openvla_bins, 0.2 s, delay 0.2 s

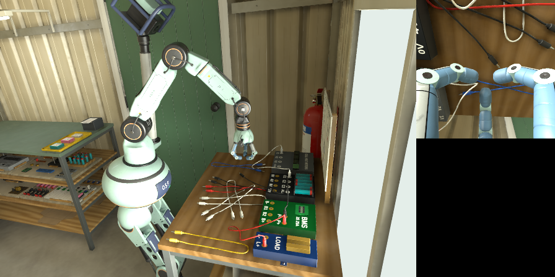R 169 92 1293, 9 92 39, -71 -21 67, 24, tips 0 -20 133, 17 10 133, -17 10 133. Base. Camera 711, -9 -92 -39

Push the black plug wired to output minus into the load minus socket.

129 139 133 128 128 128 43 128 128 128 128 128 128 128 128 128 128 128 128
